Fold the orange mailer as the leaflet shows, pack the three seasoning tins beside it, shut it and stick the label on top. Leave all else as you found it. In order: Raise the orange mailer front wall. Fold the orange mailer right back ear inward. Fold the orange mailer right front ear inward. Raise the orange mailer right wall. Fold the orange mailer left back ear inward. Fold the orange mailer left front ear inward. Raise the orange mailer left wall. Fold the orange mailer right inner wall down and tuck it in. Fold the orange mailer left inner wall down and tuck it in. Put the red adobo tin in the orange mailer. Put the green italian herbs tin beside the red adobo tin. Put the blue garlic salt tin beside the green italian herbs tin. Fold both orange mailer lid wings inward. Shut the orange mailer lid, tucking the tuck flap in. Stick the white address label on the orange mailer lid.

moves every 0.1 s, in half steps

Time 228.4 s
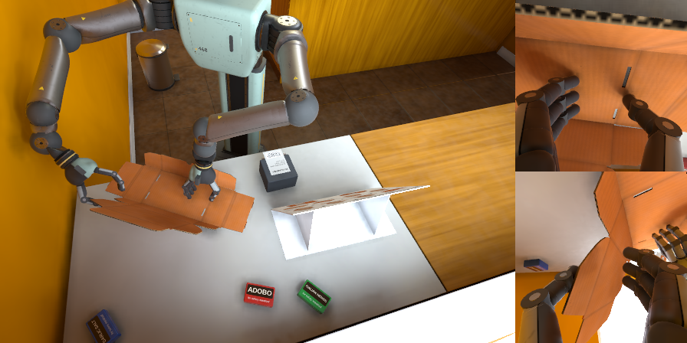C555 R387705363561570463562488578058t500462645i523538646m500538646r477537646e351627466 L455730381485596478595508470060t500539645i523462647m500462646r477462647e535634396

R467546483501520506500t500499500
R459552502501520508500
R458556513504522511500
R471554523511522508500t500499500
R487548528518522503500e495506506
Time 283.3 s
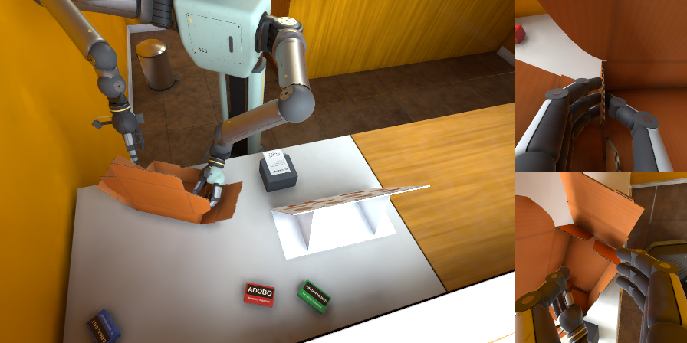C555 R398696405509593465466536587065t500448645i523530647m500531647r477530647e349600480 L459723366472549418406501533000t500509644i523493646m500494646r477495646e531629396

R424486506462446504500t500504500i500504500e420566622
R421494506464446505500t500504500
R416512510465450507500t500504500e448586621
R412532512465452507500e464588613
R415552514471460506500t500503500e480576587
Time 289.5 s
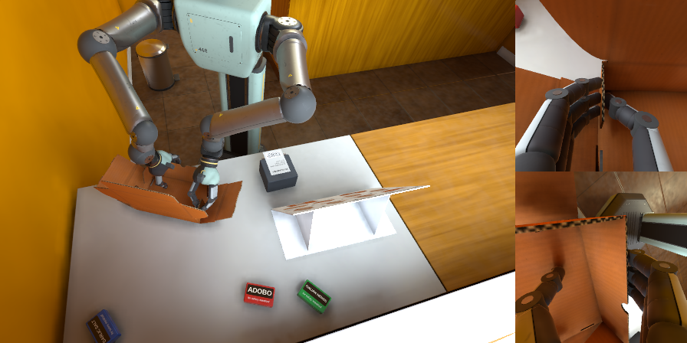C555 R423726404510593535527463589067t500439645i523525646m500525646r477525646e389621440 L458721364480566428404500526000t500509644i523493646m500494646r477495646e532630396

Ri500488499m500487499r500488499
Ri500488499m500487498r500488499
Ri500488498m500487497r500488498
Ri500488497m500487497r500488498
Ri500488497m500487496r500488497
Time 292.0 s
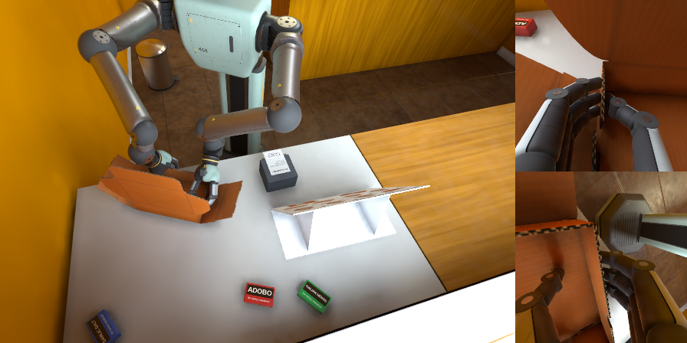C555 R423726405510593535527463589041t500439645i523500642m500498641r477499642e389621440 L458723367482552417402500521000t500509644i523494646m500495646r477495646e524641396

hold
hold
Rm500502501r500501500
Rm500501500
Rt500499500m500499500r500499500
Ri500501500m500499500r500499500
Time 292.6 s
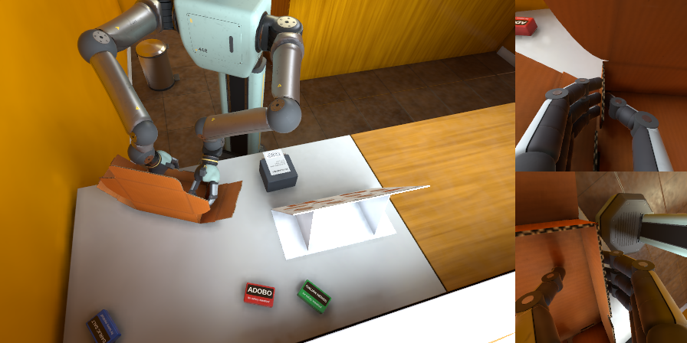C555 R423726404510593535527463589043t500440645i523501642m500500642r477501643e389621440 L458723367482553417402500521000t500509644i523494646m500495646r477495646e524641396

Rt500497499i500502500m500500499
Rm500501499r500500499
Rt500494499i500504500m500503499r500502499
Rt500492499i500511502m500512502r500511501
Rt500490499i500520503m500521504r500522502
Rt500486499i500523504m500524505r500524504
Rt500482497i500524503m500526504r500525503
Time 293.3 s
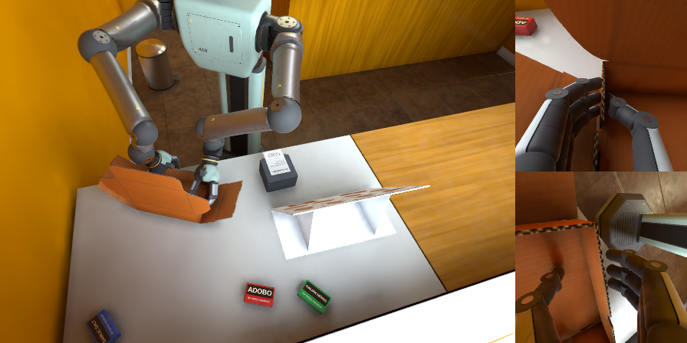C555 R423726405511593535527463589063t500438646i523519645m500519644r477520645e389621440 L458723367482553417402500521000t500509644i523494646m500494646r477495647e524641396

Rt500483497i500527501m500528502r500526502
Rt500483496i500528500m500528501r500526501
Rt500485496i500524500m500523500r500524500
Rt500486496
Rt500487496
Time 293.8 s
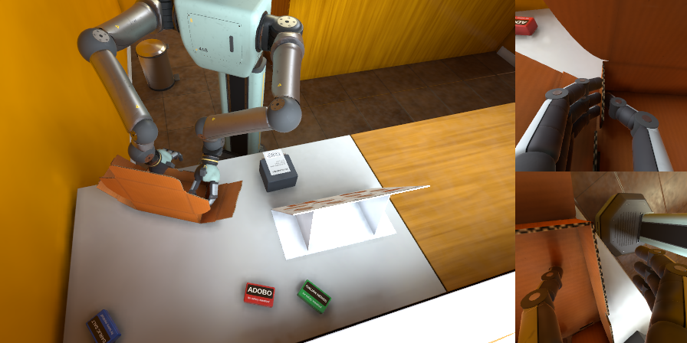C555 R424725405510593535527464589102t500435648i523555647m500555647r477555647e389620440 L458723367483553417402500521000t500509644i523494646m500494646r477495647e524641396

R496508499507496498500t500497498i500496499m500497499r500496499
R488492496507490498500t500507497i500491500m500492500r500490500
R485470496501488498500t500509497i500489500m500489500r500488500
R490442503488492503500t500510498i500489500m500488500r500489500
R496428509474496505500t500509499i500489500m500488500r500489500
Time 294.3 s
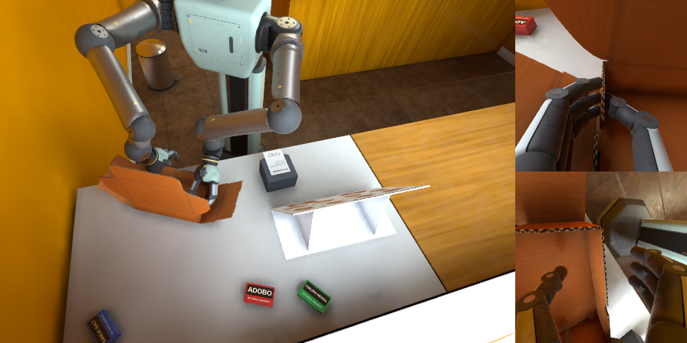C555 R421719403508594533521467592084t500444646i523546647m500546647r477545647e387615442 L458723367482553417402500521000t500509644i523494646m500495646r477495647e524641396

R493430510468494506500t500509499i500488500m500488500r500489500
R482440507466488505500t500510499i500495500m500495500r500495500
R467450501466478502500t500511500i500495500m500495500r500495500
R451454496463468500500t500511500i500496500m500496500r500496500e436456562
R442458494460460500500t500510500
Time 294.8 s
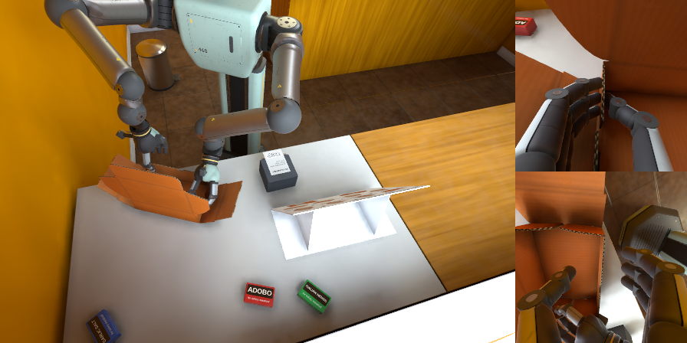C555 R414704403503600501506499600060t500457645i523535647m500535647r477535647e370600456 L458723367482553417402500521000t500509644i523494646m500495646r477495647e524641396

R435462497458456499500t500502500i500498500m500498500r500498500
R430466498460452500500t500511498i500493499m500493499r500493499
R427472498460448500500t500502500i500499500m500499500r500499500
R427478498462448501500t500502500
R426482500462446501500t500500501i500503500m500503500r500503500e420552608
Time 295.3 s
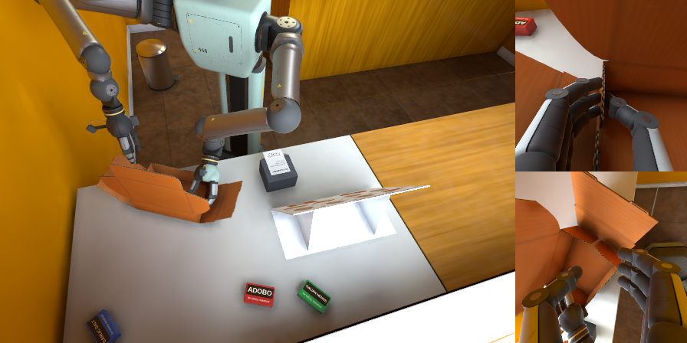C555 R395696401511594467462535586049t500464645i523531647m500531647r477531646e348600482 L457723367482553417402500521000t500509644i523494646m500495646r477495647e524641396

R424486501462446504500t500501500r500502500e425572611
R419498505462446504500e438582611
R414518511465448507500e454576606
R414538519470454507500e470576587
R422558525474464508500
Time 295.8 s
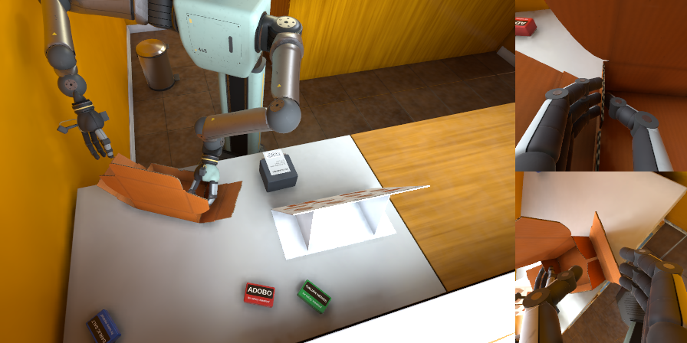C555 R373698403529580448428554544050t500465645i523533646m500533646r477533646e333620511 L457723367482552417402500521000t500509644i523494646m500495646r477495647e524641396

R429568529478472509500
R430574530480474510500
R441560526482478507500e496536529
R469532515490488503500e498522513
Re500508500 Lr500518490
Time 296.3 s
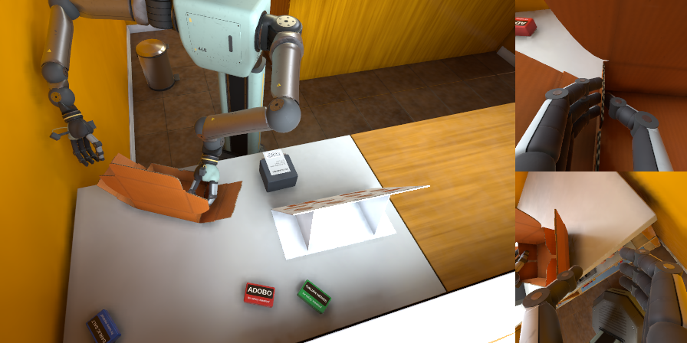C555 R357714409536573442419555519050t500465645i523533646m500533646r477533646e331630522 L457723367482552417402501521000t500509644i523494646m500495646r477495647e524641396

hold
hold
hold
hold
R524518485496502489500
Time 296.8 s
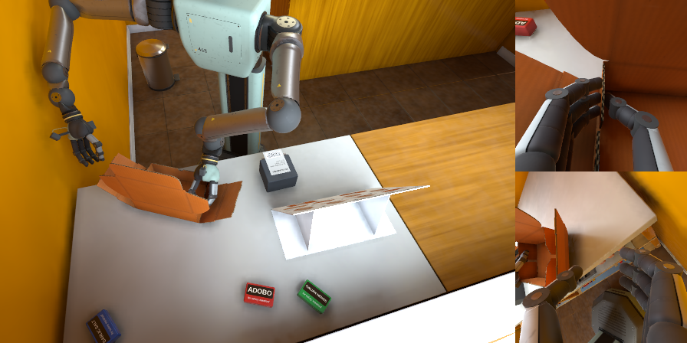C555 R357714409536573442418555519050t500465645i523533646m500533646r477533646e331631522 L457723367482552417402501521000t500509644i523494646m500495646r477495646e524641396

R541536471494502478500
R541536471494502478500
R531522478495502484500
R526506489496502489500
R523492492498502493500
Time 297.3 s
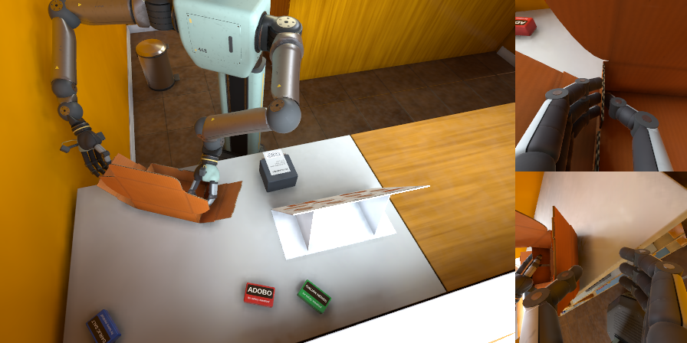C555 R366721403546564438429568517050t500465645i523533646m500533646r477533646e331635514 L457723367482553417402501521000t500509644i523494646m500495646r477495646e524641396

R533476492498500493500
R547464487499498492500
R554462480498498489500
R560464470498498486500
R563472465499496484500
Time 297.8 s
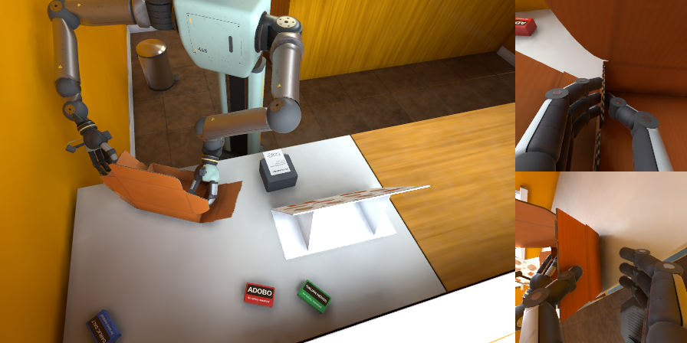C555 R378713398552558438435575516050t500465645i523533646m500533646r477533646e332635511 L457723367482552417402501521000t500509644i523494646m500495646r477495646e524641396

R563478462499496484500e506502448
R563488462500498487500e510500446
R563492465e511504448
R566494472500504510500
R562498484499506524500
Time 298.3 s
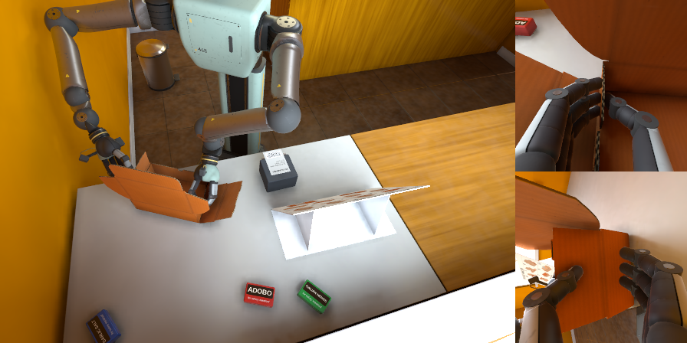C555 R395710388556555438440578515049t500466645i523533646m500533646r477533646e334635498 L457723367482553417402501521000t500509644i523494646m500495646r477495646e524641396

R548498488501506533500t500500501
R533502489504504535500t500499501
R523502489505502536500t500498501
R518504489507502538500t500497501
R515506486507504538500
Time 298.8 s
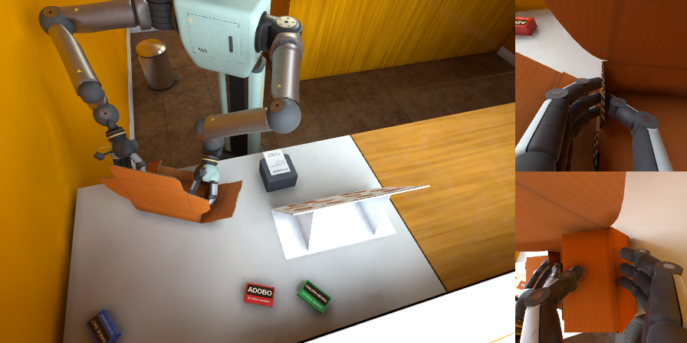C555 R403711385534571438419556519049t500466645i523533646m500533646r477533646e339628486 L457723367483553417402500521000t500509644i523494646m500494646r477495646e524641396

R512510487504504538500
R510512487503504537500t500498500e542472429
R508514486503504537500
R506512485503502540500
R505514486503502537500
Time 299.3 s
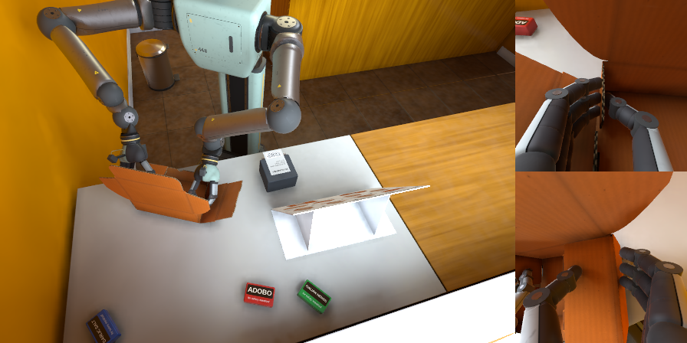C555 R405714381507579440406526522051t500464645i523533646m500533646r477533646e349621469 L458723367483553417402500521000t500509644i523494646m500494646r477495646e524641396

R503508492501502523500
R500504500501502508500
R499500502t500501499
hold
R500502500500500503500t500502500i500499500m500499500r500499500
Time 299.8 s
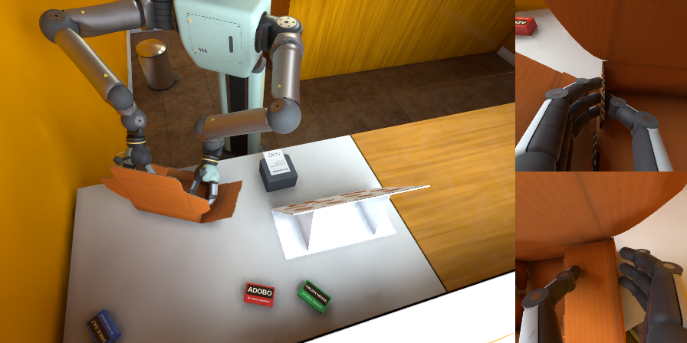C555 R405715379499580440404516523052t500463645i523533646m500533646r477533646e354620464 L458723367482553417402500521000t500509644i523494646m500494646r477495646e524641396

R499516492504500518500t500505500i500495500m500495500r500495500
R495532484507502530500t500509500i500492500m500492500r500492500
R498542486507502528500t500512500i500495500m500495500r500495500
R498546496504500518500t500505500i500495500m500495500r500495500
R496542502502500511500t500501500i500499500m500499500r500499500
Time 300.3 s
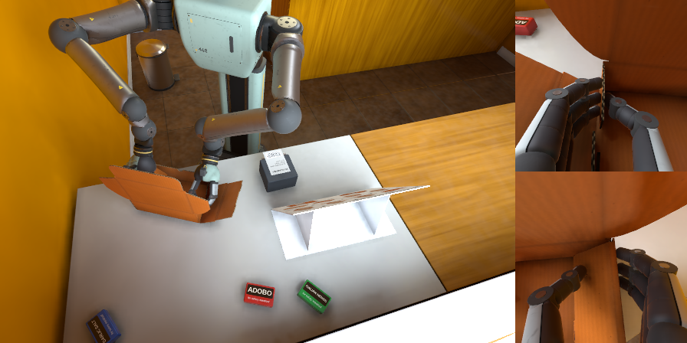C555 R404723377484581443403497524037t500472645i523527647m500527646r477527647e364622454 L458723367482553417402500521000t500509644i523494646m500495646r477495646e524641396

R495536504503500510500t500503499i500496499m500498499r500498499
R498522503i500498500
R498510503t500506499i500497500m500497500r500497500
hold
hold
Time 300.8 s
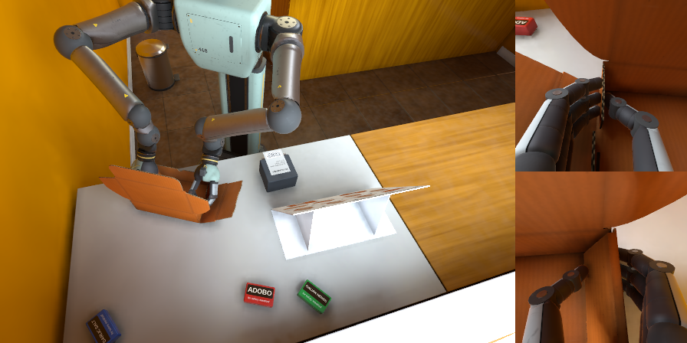C555 R403728377481581444403493523032t500474644i523524646m500524646r477524646e366625452 L458723367482553417402500521000t500509644i523494646m500495646r477495646e524641396

Rt500505499i500497499m500497500r500497500
Rt500506498i500496499m500497499r500497499
Rt500507498i500495499m500496499r500497499
R497498500499500494500t500508498i500495499m500496499r500497499
R496496502497500488500i500495499m500496499r500497499
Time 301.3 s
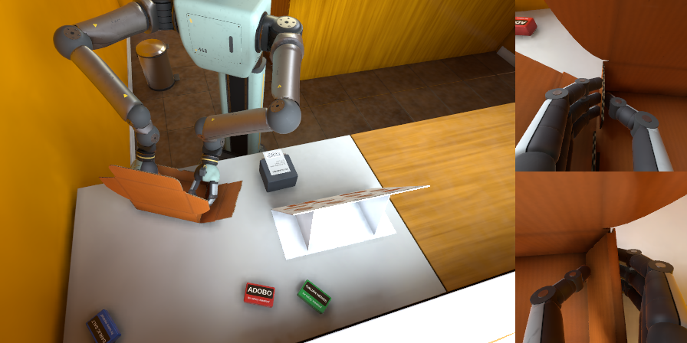C555 R403728377482581444403494524026t500477644i523522646m500522646r477521646e365625453 L458723367482553417402500521000t500509644i523494646m500495646r477495646e524641396

R492494504495500484500t500508498i500495499m500495499r500496499
R492494504494500481500t500508498i500495499m500495499r500495499
R490496503494500478500t500508498i500495499m500495499r500494499
R490496503493500475500t500509497i500496499m500495499r500494499
R490496503493500475500t500511497r500494499
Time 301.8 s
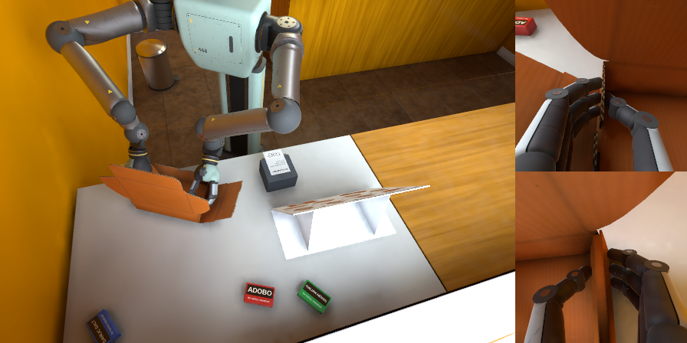C555 R401728378497580441404514524020t500480644i523516645m500517645r477519645e355627462 L457723367482553417402500521000t500509644i523494646m500495646r477495646e524641396

R489496502494500478500t500512496i500496499r500494499e468510536
R489498502494500481500t500514495r500493498e475508531
R492498501494500481500t500515494i500497499m500496499r500492498
R493498500495500486500t500516494i500497500r500491498
Rt500517494
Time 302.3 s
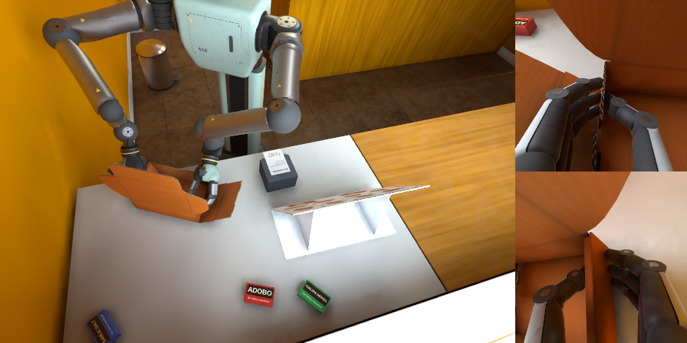C555 R400728378511577438407531522019t500479644i523513644m500516645r477519646e348629470 L457723367482552417402500521000t500509644i523494646m500495646r477495646e524641396

R498498499500502507500t500518493i500497500r500490498
R501500498503502520500t500520492i500497499m500495499r500489497
R502500497507502528500i500496498m500494499r500488497
R501502498507502530500t500521492i500494498
R503504500507502530500t500521491i500492497m500493498
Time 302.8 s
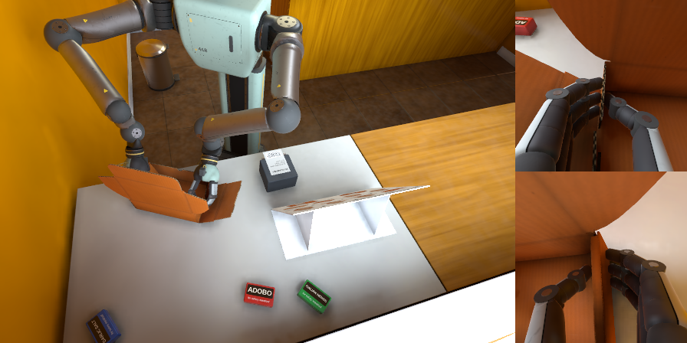C555 R400728378497580440404514523018t500481644i523514645m500516646r477518646e354626463 L457723367483553417402500521000t500509644i523494646m500495646r477495646e524641396

R502504501507502530500
R500508500509500529500t500521491i500488495m500491497r500488496
R499508502509500529500t500521491i500486494m500490497
R498508503506500519500i500484493m500489496
R496510502503500510500t500521491i500482493m500488496
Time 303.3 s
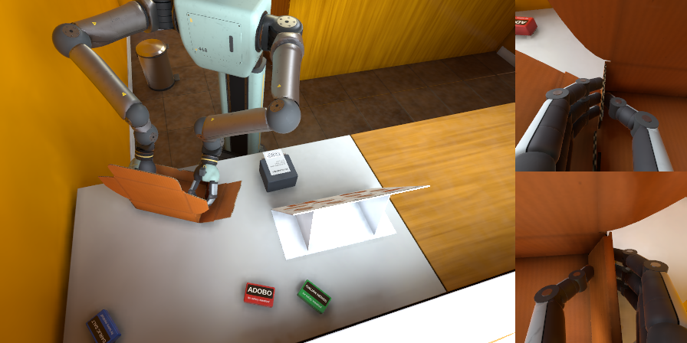C555 R401727378480581444403492524017t500483643i523518646m500517647r477516646e365624453 L457723367483553417402500521000t500509644i523495646m500495646r477494646e524641396

Rt500521491i500481492m500487495r500488495
hold
R495508504t500522490i500480491m500486495r500487495
R498504503501498498500
R499500502498498489500t500524489i500478490m500486494
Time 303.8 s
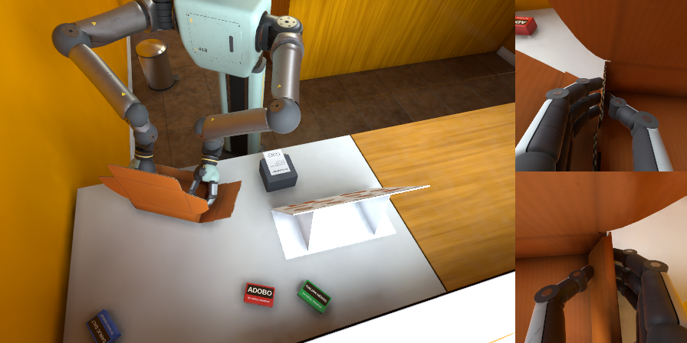C555 R401727378482581444403495524016t500483643i523518646m500517647r477517646e365624453 L457723367483553417402500521000t500509644i523495646m500495646r477494646e524642396

R499498502496498482500
R499496502494498478500t500525488m500485494r500485494
R498496503494498478500
R498494503494498478500
R499496502494500478500t500519492i500486494m500491497r500488496
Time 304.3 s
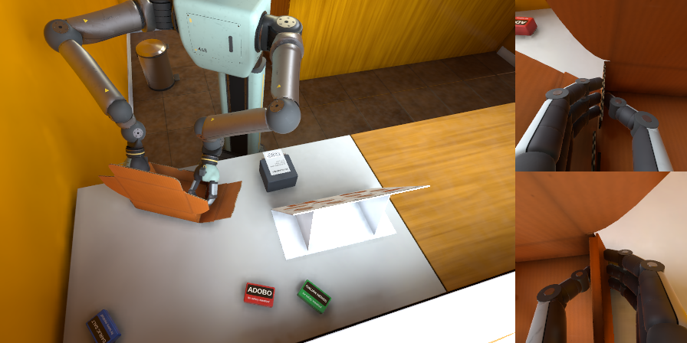C555 R400727378498580440404515524005t500489641i523509643m500512644r477514645e354626463 L457723367482553417402500521000t500509644i523494646m500494646r477495646e524641396

R499498502494500478500t500515493i500489495
R500500503494500478500t500514493i500490495m500493498r500488496
R498498503493500480500t500518491i500490495m500491497r500486495
R498498503495500484500t500518490r500485494
R499500502497500488500t500522488i500489495m500489496r500482493
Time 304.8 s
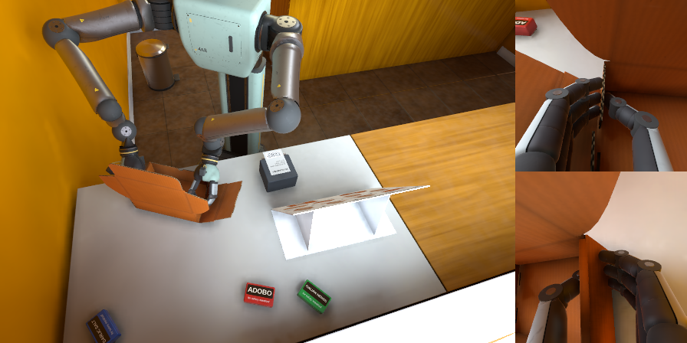C555 R399727378511577437408532523005t500487643i523506642m500511644r477515645e347630471 L457723367482552417402500521000t500509644i523494646m500495646r477495646e524641396

R498500499496500492500t500523488i500490496r500482494
R500498500498500493500
hold
hold
hold
R503498500499502502500
